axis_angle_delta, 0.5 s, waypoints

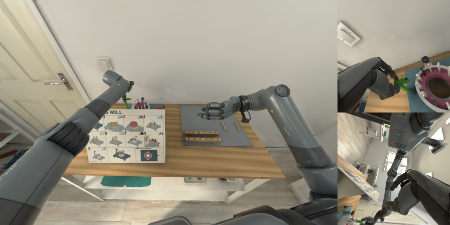R 452 -236 1109, 60 73 -33, -67 69 29, 17, tips 17 23 123, 26 70 125, 6 43 75, -13 40 67. L 821 151 978, 1 1 -100, -99 -16 -2, 3, tips 17 -32 123, 25 -58 125, 6 -45 64, -14 -42 57. Base. Head -12 42. Camera 132 -18 1425, 73 -15 -67, -21 -98 0

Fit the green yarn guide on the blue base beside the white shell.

right position: 0.0 0.0 0.0; gripper: 1.8; thumb: 0.0 0.0 0.0; index: 0.0 -0.1 0.0; middle: 0.0 0.0 0.0; ring: 0.0 0.0 0.0
left position: 0.0 0.0 -0.1; gripper: 1.8; thumb: 0.0 0.9 0.0; index: 0.1 -1.1 0.0; middle: 0.0 0.1 0.8; ring: 0.0 0.2 0.8
base: 0.0 0.0 0.0
head: -0.1 0.0
